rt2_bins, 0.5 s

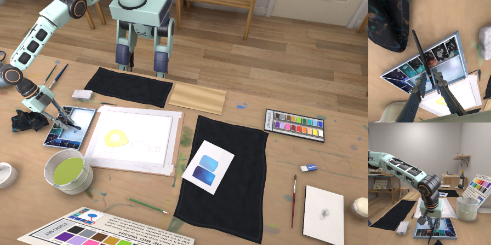R 718 -57 29, 5 42 -90, -99 13 1, 22. Base. Camera 1142 615 936, -52 -17 -84, -28 96 -2

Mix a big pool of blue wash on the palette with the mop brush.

0 128 128 128 128 128 130 255 128 128 128
